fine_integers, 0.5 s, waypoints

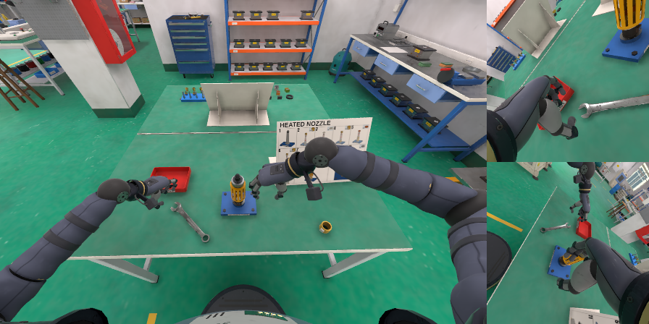R 417 -77 206, 0 0 -100, 15 99 0, 47, tips 15 16 124, 24 78 125, 6 78 125, -10 40 66, -21 39 60. L 477 296 92, 3 -1 -100, -91 41 -3, 34, tips 15 -13 109, 15 -80 110, 6 -44 75, -10 -40 66, -22 -39 60. Base. Head 0 48. Camera 129 -1 685, 67 0 -74, 0 -100 0
41680,-7729,20619,2410,31283,-28,4749,1528,1569,12421,2356,7816,12545,604,7820,12523,-990,4013,6615,-2139,3892,5976,47659,29565,9181,-17028,26189,-423,3382,1499,-1313,10940,1529,-8034,11035,650,-4357,7457,-964,-4010,6606,-2168,-3869,5953,0,0,0,8,8373

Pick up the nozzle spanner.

39713,-1446,16365,-3187,31229,-10,4745,1533,1618,12425,2364,7747,12555,601,7764,12531,-1000,4025,6548,-2112,3886,5898,47593,29573,4958,-17134,26099,-448,3397,1474,-1339,10952,1490,-8060,11072,651,-4358,7422,-967,-4023,6570,-2154,-3867,5959,0,0,0,6,8369
